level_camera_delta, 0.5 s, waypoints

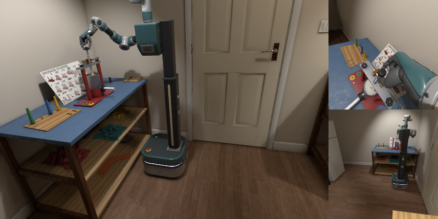R -618 180 1580, 4 95 -31, -97 -3 -24, 12, tips 15 28 125, 15 65 126, 7 45 63, -10 43 56, -22 41 51. Base. Camera 1349, -3 43 90, 100 7 0

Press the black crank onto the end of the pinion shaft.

R500500500500500500509t500493500i500508500m500499506r500498505l500499505 B500500500
